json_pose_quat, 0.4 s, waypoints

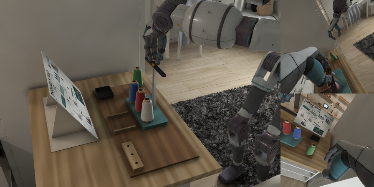R 436 -483 202, 1 0 -100, 92 -39 1, 31, tips 22 32 153, 33 84 155, 9 84 154. L 660 -202 283, 0 0 -100, 18 98 0, 23, tips 22 -36 153, 33 -80 155, 9 -78 155. Camera 1340 646 807, -49 -68 -54, -81 58 0
{"right": {"position": [0.436, -0.483, 0.202], "rotation": [0.001, 0.834, 0.552, 0.004], "gripper": 0.031, "thumb": [0.022, 0.032, 0.153], "index": [0.033, 0.084, 0.155], "middle": [0.009, 0.084, 0.154]}, "left": {"position": [0.660, -0.202, 0.283], "rotation": [0.002, 0.088, 0.996, 0.000], "gripper": 0.023, "thumb": [0.022, -0.036, 0.153], "index": [0.033, -0.080, 0.155], "middle": [0.009, -0.078, 0.155]}}

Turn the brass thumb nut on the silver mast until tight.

{"right": {"position": [0.435, -0.483, 0.202], "rotation": [0.001, 0.834, 0.552, 0.003]}, "left": {"position": [0.659, -0.201, 0.282], "rotation": [0.002, -0.179, 0.984, -0.003], "gripper": 0.025, "thumb": [0.022, -0.034, 0.153], "middle": [0.009, -0.080, 0.155]}}
